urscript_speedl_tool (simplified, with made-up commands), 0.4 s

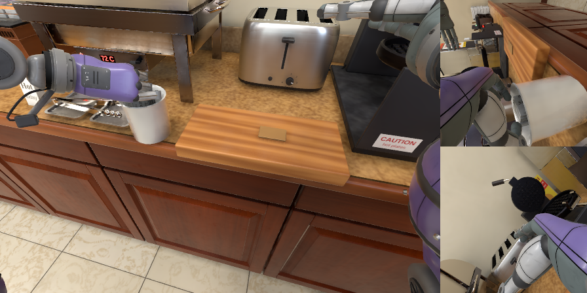R 180 58 326, -52 9 85, 85 -1 52, 96, tips 15 -12 123, 21 106 124, 4 106 125, -13 107 122. L -170 231 411, 15 54 83, -98 -2 19, 26, tips 16 -18 107, 16 -75 108, 6 -44 69, -10 -41 61. Camera 1209, 0 69 72, 100 0 0

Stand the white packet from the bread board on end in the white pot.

right: speedl(in_tool([0.000, 0.000, 0.000, 0.00, 0.00, 0.00]), a=5)
right: rq_move(0)
right: set_thumb([0.000, 0.000, 0.000])
right: set_index([0.000, 0.000, 0.000])
right: set_middle([0.000, 0.000, 0.000])
right: set_ring([0.000, 0.000, 0.000])
left: speedl(in_tool([-0.008, 0.001, -0.015, 0.00, 0.00, 0.00]), a=5)
left: rq_move(175)
left: set_thumb([0.000, 0.006, 0.000])
left: set_index([0.001, -0.003, -0.002])
left: set_middle([0.000, 0.000, 0.005])
left: set_ring([0.000, 0.000, 0.006])
